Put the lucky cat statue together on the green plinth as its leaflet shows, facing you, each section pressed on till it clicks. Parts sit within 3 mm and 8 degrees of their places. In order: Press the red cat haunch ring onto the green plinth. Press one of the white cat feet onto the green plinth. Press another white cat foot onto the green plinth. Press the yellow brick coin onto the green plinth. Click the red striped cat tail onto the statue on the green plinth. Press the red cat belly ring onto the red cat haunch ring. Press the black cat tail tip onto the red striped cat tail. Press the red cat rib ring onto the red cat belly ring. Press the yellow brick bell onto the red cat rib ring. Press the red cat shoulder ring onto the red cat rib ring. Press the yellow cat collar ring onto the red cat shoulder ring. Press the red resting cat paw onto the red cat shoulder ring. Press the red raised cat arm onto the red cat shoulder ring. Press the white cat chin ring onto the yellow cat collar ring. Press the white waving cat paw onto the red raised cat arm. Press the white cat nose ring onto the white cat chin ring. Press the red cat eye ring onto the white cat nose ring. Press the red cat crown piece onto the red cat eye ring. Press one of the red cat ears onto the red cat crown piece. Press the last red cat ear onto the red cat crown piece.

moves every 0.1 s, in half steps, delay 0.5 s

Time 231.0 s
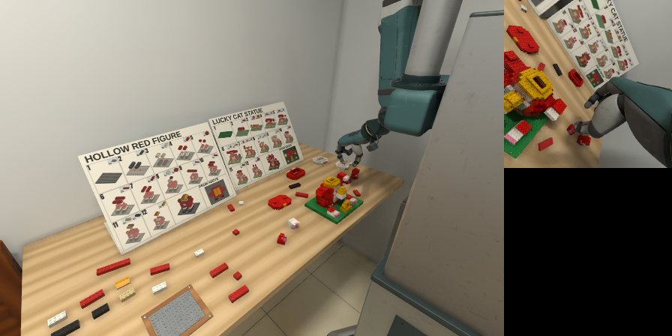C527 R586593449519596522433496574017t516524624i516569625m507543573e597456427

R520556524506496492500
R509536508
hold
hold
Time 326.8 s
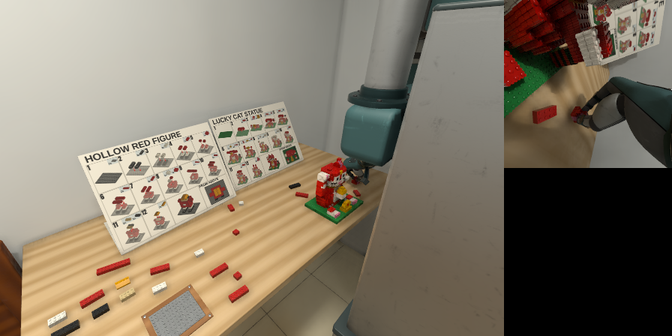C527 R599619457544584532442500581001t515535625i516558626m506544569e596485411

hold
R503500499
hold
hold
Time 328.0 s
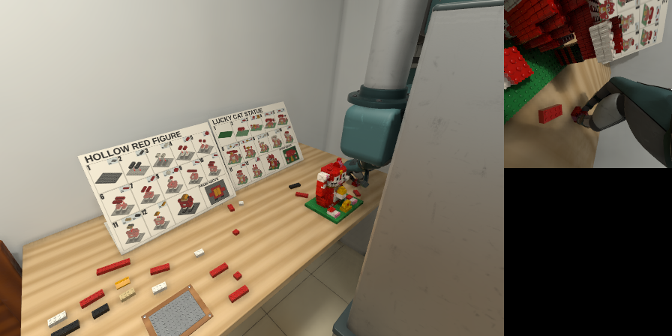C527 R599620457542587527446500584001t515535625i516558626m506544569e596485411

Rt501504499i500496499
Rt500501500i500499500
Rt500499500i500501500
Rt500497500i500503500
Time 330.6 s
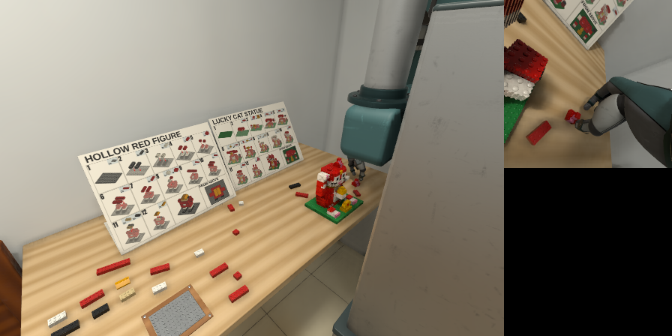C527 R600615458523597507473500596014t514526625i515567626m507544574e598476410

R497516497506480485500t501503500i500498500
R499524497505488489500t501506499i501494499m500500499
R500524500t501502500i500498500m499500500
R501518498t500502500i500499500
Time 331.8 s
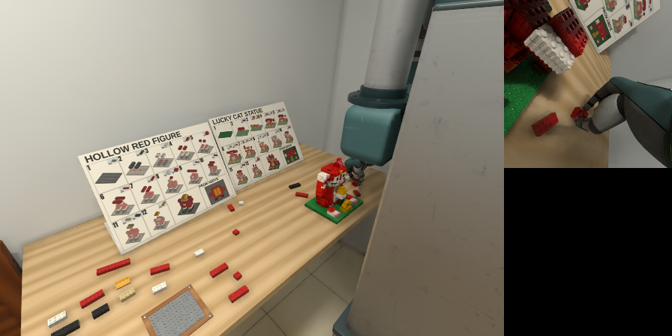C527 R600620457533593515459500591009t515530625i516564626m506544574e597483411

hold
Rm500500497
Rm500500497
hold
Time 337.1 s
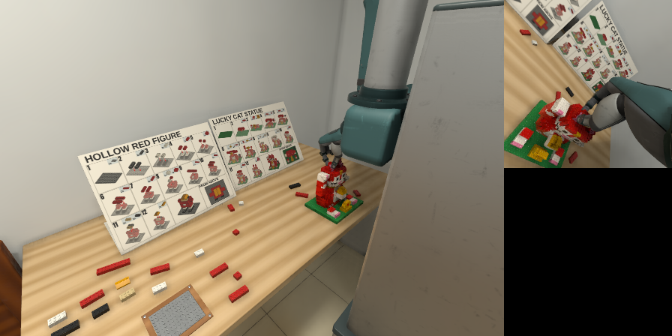C527 R560584424516598514444498583000t516536624i517558626m507545563e571444395

R503520499
hold
hold
R503510499
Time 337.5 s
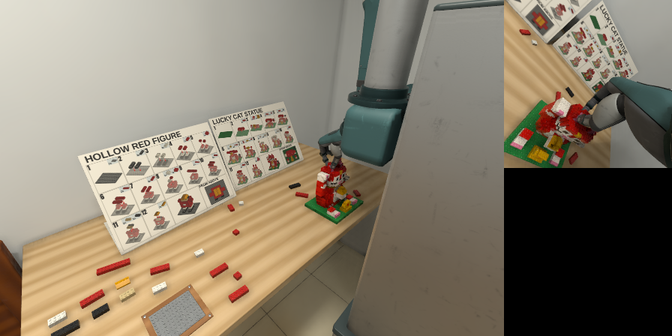C527 R560584424516598514444497583000t516536624i516557625m507545563e571445395

R504502500t502519493i504480492
R504498502t500506498i501493498
R503498499t499499500i499501500
R499500497498500499500t498497500i496503500
Rt499495500i499505500
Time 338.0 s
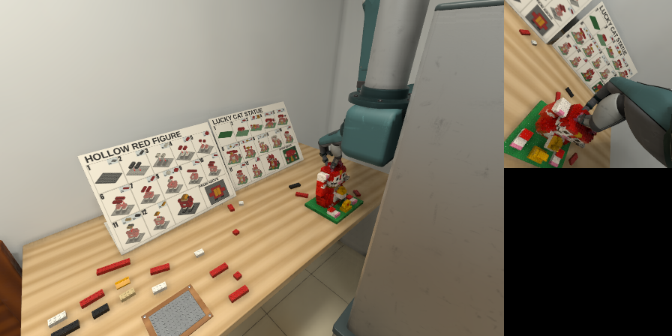C527 R560584424516598514444497583000t515537624i516558626m507545563e571445395

Rt499492500i498508499m500498503
Rt500494500i498506499m500500506
Rt500497500m500500506
Ri499500500m500500504
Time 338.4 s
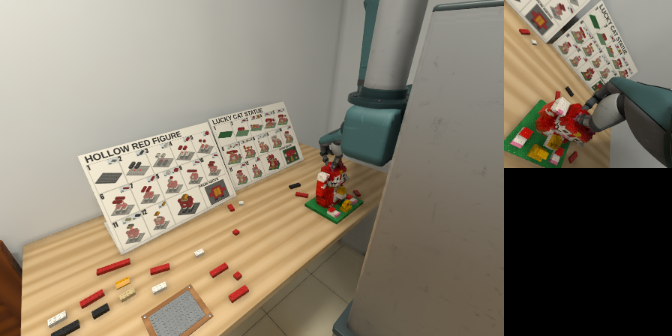C527 R560584424516598513444498583003t516535624i517559626m507545563e571444395

R500496500t500494500i500506500m500500502
R500474500t500482500i500517500m500500502
R494450498500498500500t500482500i500517500m500500502
R470432489500492500500t500487500m499499504
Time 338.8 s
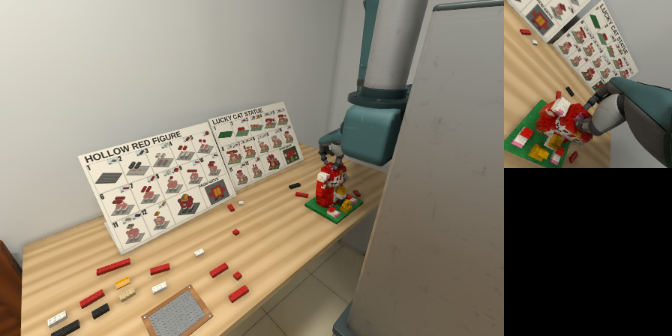C527 R560584424516598513444498583013t515528624i515566625m507544568e571444395

R442428478500484500500
R416432469500476500500
R400444464500472500500
R395460462500470500500
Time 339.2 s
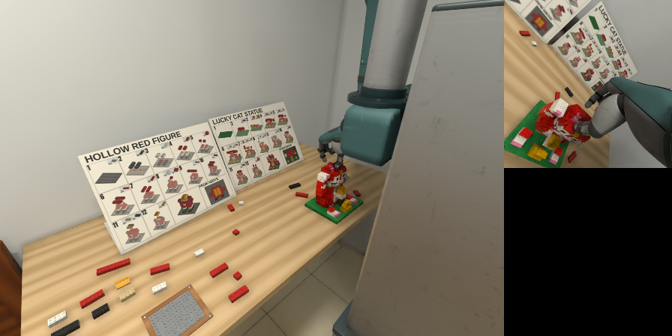C527 R560579424516598513443498582033t515515624i515580625m507544571e572439392

R398478463500472500500
R419504470498478499500
R444526478497486501500
R471526488499494502500
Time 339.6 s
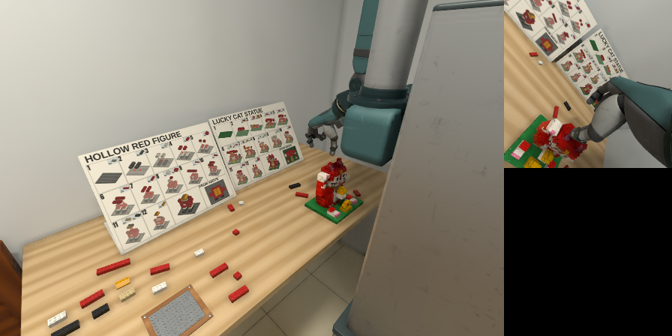C527 R545566419514598516432498573040t515509624i515584625m506543574e567427379

R487512495
hold
hold
hold
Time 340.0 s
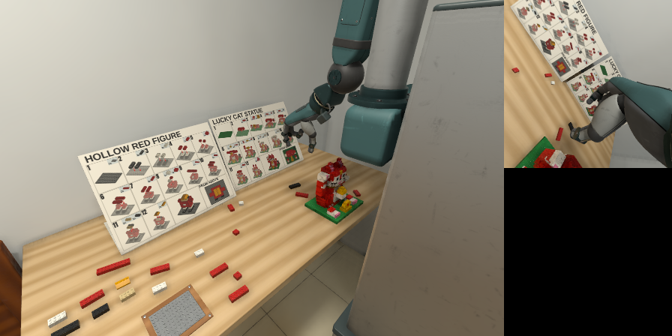C527 R529565413512598517421499561040t515509624i515584625m506543574e559427374

hold
hold
hold
hold
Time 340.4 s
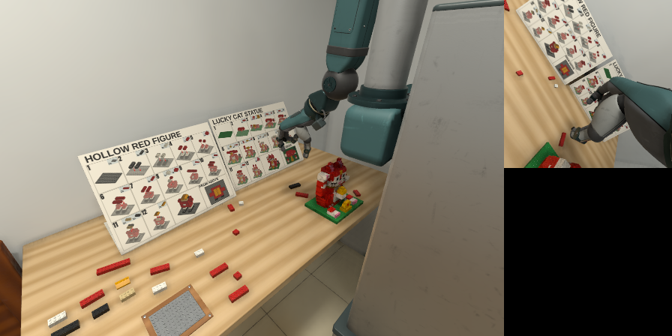C527 R527567413511598518421498561040t515509624i515584625m506543574e558429374

hold
hold
hold
hold
hold
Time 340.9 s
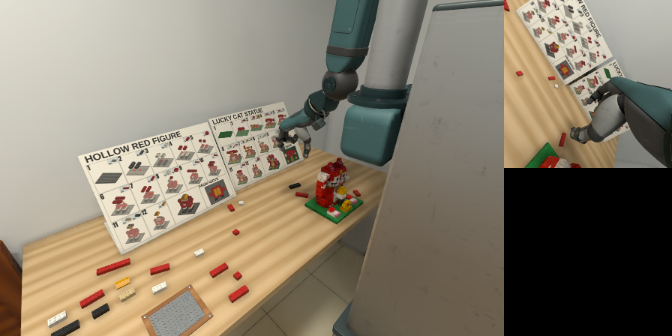C527 R527567413511598518421498561040t515509624i515584625m506543574e558429374

hold
hold
hold
hold
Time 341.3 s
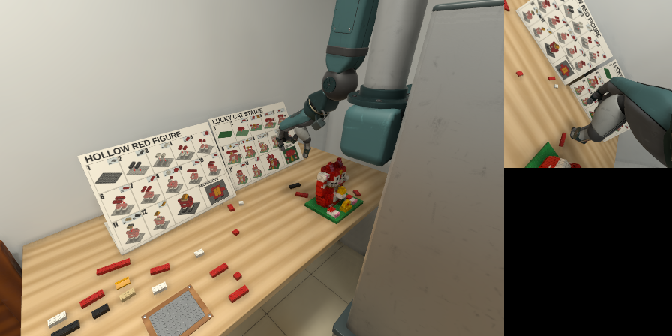C527 R527567413511598517421498561040t515509624i515584625m506543574e558429374

hold
hold
hold
hold
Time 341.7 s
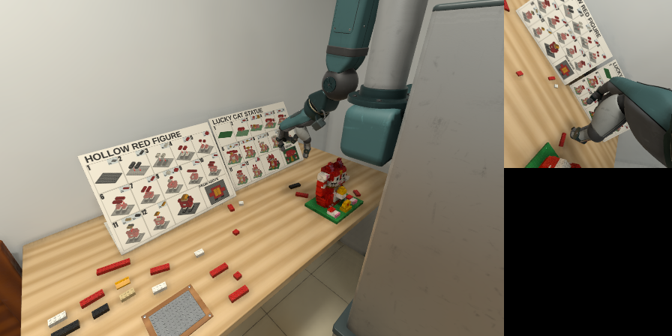C527 R527567413511598517421498561040t515509624i515584625m506543574e558429374

done
